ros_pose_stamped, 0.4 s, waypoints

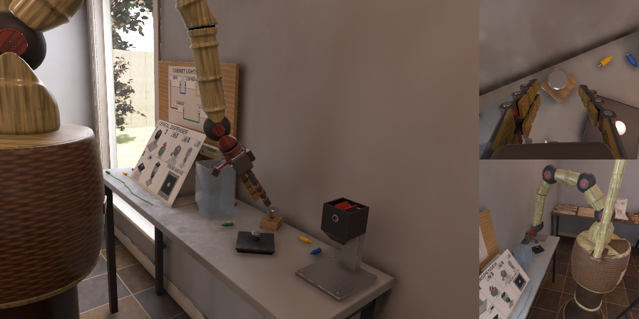R 671 128 111, 56 0 -83, 1 -100 0, 64. Camera 282 -881 511, 28 93 -25, 96 -28 5
pose: {position: {x: 0.6711, y: 0.1281, z: 0.1107}, orientation: {x: -0.955, y: -0.003, z: -0.295, w: 0.001}}
gripper: {position: 0.0643}

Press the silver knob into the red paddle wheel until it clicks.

pose: {position: {x: 0.7065, y: 0.1305, z: 0.0662}, orientation: {x: -0.956, y: -0.003, z: -0.295, w: 0.001}}
